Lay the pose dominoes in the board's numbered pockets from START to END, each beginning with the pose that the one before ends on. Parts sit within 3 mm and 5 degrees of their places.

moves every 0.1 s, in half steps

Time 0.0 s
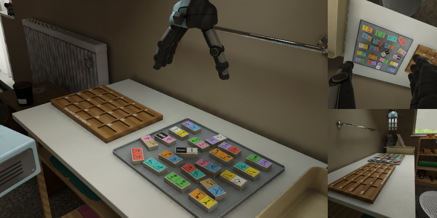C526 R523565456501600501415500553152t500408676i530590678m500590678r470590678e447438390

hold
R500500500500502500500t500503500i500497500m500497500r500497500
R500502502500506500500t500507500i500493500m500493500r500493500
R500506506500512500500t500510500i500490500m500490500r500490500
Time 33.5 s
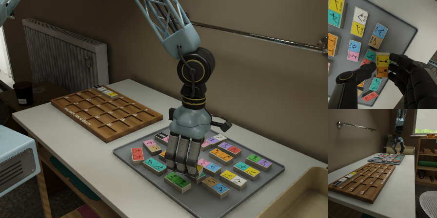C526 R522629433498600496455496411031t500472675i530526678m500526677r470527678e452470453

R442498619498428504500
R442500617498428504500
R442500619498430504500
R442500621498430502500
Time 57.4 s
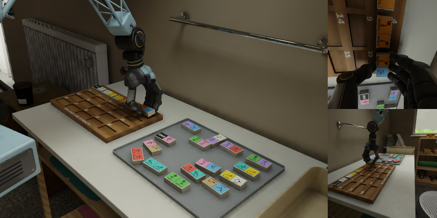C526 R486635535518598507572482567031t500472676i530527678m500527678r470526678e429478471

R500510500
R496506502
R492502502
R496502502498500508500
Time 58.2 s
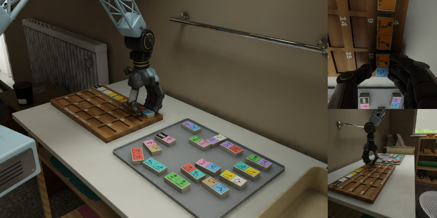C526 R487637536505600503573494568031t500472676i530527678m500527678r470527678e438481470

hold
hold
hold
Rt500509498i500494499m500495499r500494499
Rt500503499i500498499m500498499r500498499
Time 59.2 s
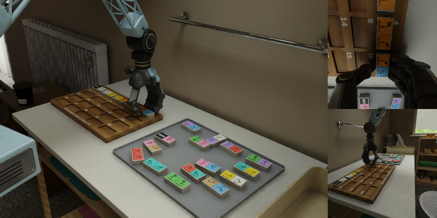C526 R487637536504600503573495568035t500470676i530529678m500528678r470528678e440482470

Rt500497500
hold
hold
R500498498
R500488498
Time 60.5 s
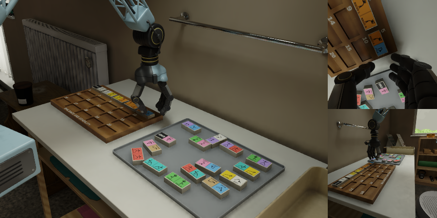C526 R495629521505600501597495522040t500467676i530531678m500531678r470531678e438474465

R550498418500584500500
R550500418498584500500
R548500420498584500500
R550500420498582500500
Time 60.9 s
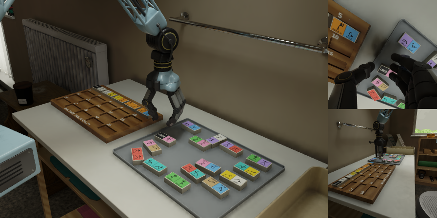C526 R506629504504600499592496460040t500467676i530531678m500531678r470531678e438473464

R550500420500582500500
R548500420500582500500
R550500420498582500500
R550500420498582500500
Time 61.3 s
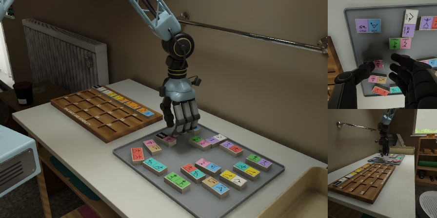C526 R517629486502600497551497414040t500467676i530531678m500531678r470531678e441474463

R550502420500584500500
R550504418500584498500
R550508418498582500500
R548514420498582500500
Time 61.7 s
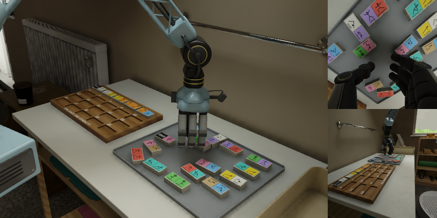C526 R527630469500600497491497400040t500467676i530531678m500531678r470531678e447478464

R548518422500580500500
R541518430500572498500
R535516444498558498500
R524514463498538500500e517528511
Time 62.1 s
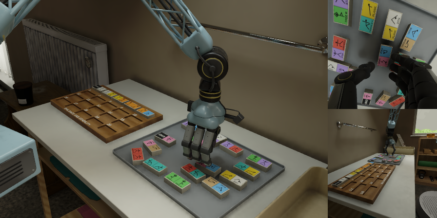C526 R536634454499600498441497419040t500467676i530531678m500531678r470531678e454484465

R513512479500522500500
R506508490500510500500
R502502496
hold
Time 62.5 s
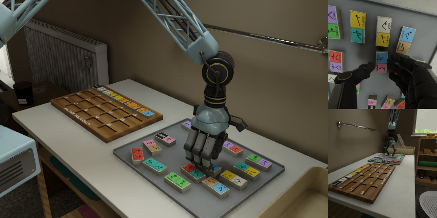C526 R538636451498600498433497426040t500467676i530531678m500531678r470531678e456487465

hold
R500500500
R502502504500502498500
R506502508
R506504508
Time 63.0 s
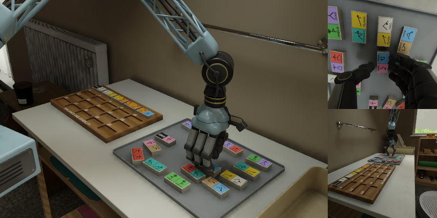C526 R539636452499600498432498426040t500467676i530531678m500531678r470531678e456487466

R504506504
R502508500
R502508500
R500508500
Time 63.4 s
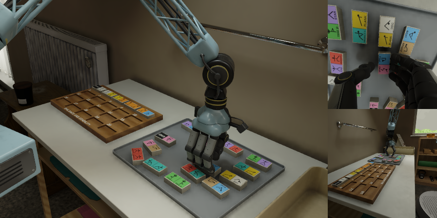C526 R539638452499600498433498426040t500467676i530531678m500531678r470531678e457489466

R500508500
R502506502
R506504506
hold
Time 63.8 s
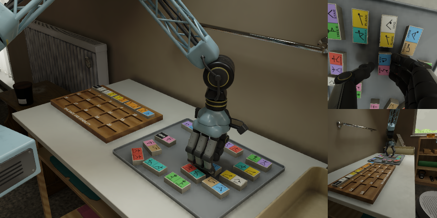C526 R540639453499600498433498426040t500467676i530531678m500531678r470531678e458490467

R500502498
R496502494
R494504494
R496506496
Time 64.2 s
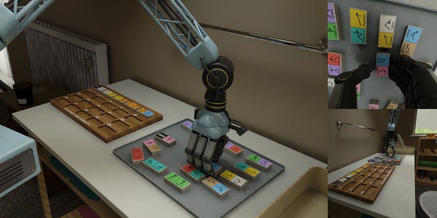C526 R539640452499600498433498426040t500467676i530531678m500531678r470531678e458490467

R498506498
R500508500
hold
hold
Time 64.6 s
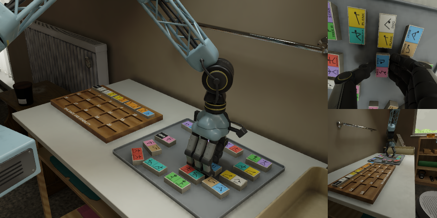C526 R539641452499600498433498426040t500467676i530531678m500531678r470531678e458490467

hold
Rt500503500i500498500m500498500r500497500
Rt500506500i500495500m500496500r500495500
Rm500496500r500495500
Ri500495500m500496500r500496500
Rt500505498i500498499m500499499r500497499
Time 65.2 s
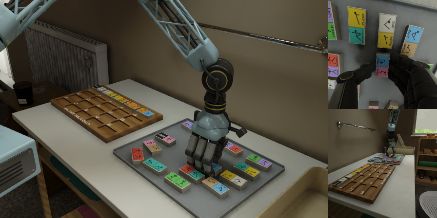C526 R539641452499600498433498426033t500471677i530527678m500527678r470527679e458490467

Rt500512496i500495498m500496499r500494498
R500494500t500516494i500493497m500494498r500492497
R500478500
R498462502500498500500t500516495i500491498m500492498r500491498
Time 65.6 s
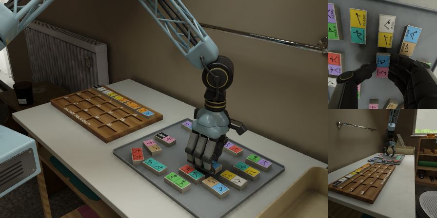C526 R539638452499600498433498426031t500473675i530527678m500527677r470527678e457489466

R494458506500494500500t500517494r500490497
R483462519500488500500i500490498m500491498
R462468544498472502500
R441474565498458502500m500492498
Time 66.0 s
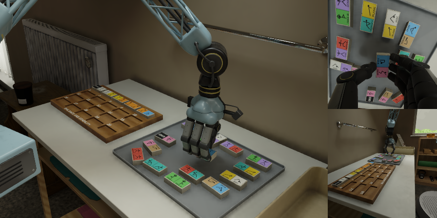C526 R533630459499600497445497417031t500473675i530527678m500527678r470526678e451483466

R424484584498446504500t500516495
R415490594498438504500
R413496598498436502500
R411498598498436502500t500515495i500492498r500491498e431490519
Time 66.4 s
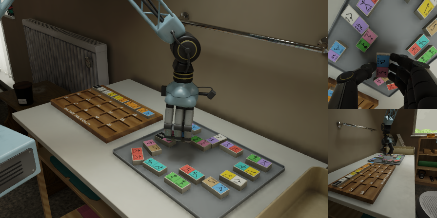C526 R515628479499600495487495401031t500473675i530527678m500527678r470526678e437478468

R411500598496438504500m500493498
R411500598496438502500
R411500596498436502500
R411498598498436502500t500514495
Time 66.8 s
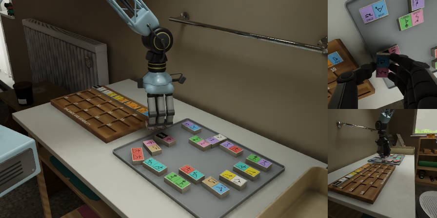C526 R496628500501600492534492406031t500473675i530527678m500527678r470526678e423477472

R413500598498438502500
R411502596498438500500
R411500596498436500500
R411500598498436500500
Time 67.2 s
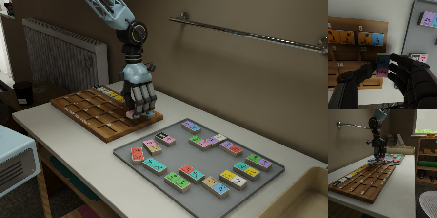C526 R480628518505599491569490428031t500473675i530527678m500527678r470526678e411478474

R413500598498436500500
R413500596498438498500
R411500594498438498500
R411500596500436498500
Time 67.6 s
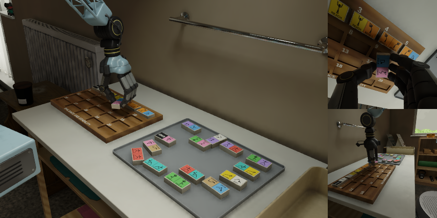C526 R458628542511599492596487474031t500473675i530527678m500527678r470526678e402481478

R411500596500436498500
R413502596500438498500
R411504596500438498500
R413504596500436496500
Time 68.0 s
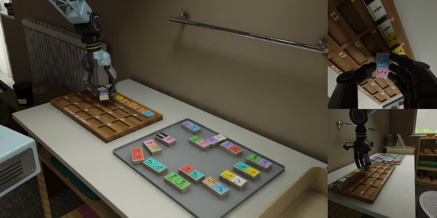C526 R439629563516599498597485521031t500473675i530527678m500527678r470526678e394487481

R413508594502436496500
R415510592502440498500
R428510579502448498500
R445508561502458498500
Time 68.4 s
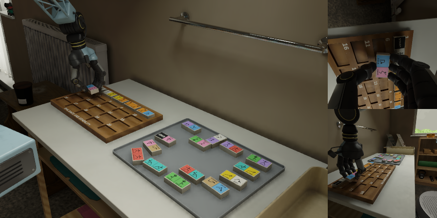C526 R422631582518598505579483559031t500473675i530527678m500527678r470526678e390495485

R464506540502472500500
R481504523502486500500
R492502510502494500500
R496500504
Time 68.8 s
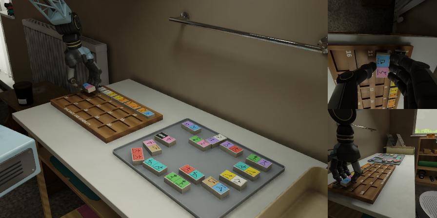C526 R418632586518598507572482567031t500473675i530527678m500527678r470526678e389499487

hold
hold
hold
R500500498500498500500
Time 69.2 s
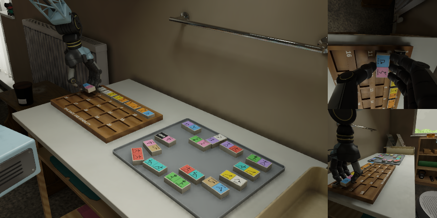C526 R418632587518598507572482567031t500473675i530527678m500527678r470526678e389499487

R500502498
R500506498
R500510498500498500500
R500512498
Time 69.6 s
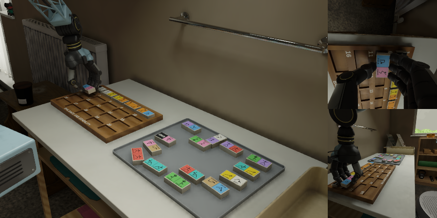C526 R418634586518598508571482568031t500473675i530527678m500527678r470526678e389499487

R502512498
R500512500
R500510500
R496506502
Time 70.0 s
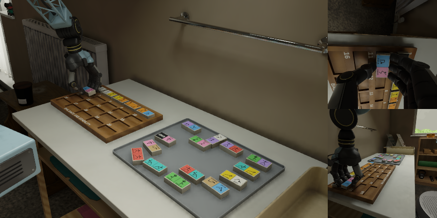C526 R418636586518598508571482568031t500473675i530527678m500527678r470526678e389501488

R494502502500498502500
R496502502498498510500
R504504500495500518500
R508506500495500520500
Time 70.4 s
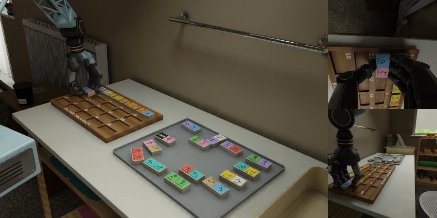C526 R418637587510599505572489569031t500473675i530527678m500527678r470526678e394502489

R506504500495500518500
R504502500
R502502500500500504500
hold
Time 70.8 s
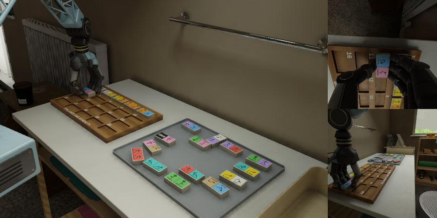C526 R418637587503600504572495569031t500473675i530527678m500527678r470526678e401503490

hold
Rt500510497i500494498m500495499r500493498
R500500500t500503500i500498500m500498500r500498500
R500498500t500499500i500501500m500501500r500501500
hold
Rt500499500i500501500m500501500r500501500
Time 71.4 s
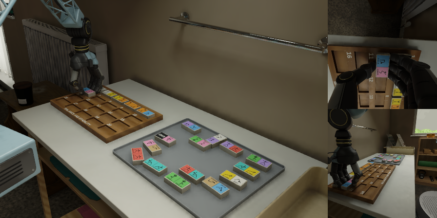C526 R418637587503600504572495569034t500471676i530529678m500528678r470528678e401503490

Ri500501500m500501500r500501500
Rt500498500i500503500m500502500r500502500
Ri500502500
Rt500498500
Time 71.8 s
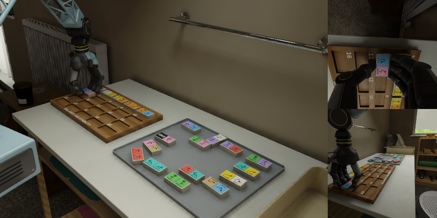C526 R418637587503600504572495569038t500469676i530531678m500530678r470530679e401503490

Rm500500499
R500498500m500499500
R500488498
R500478496r500501500
R506472492500504500500t500499500m500501500
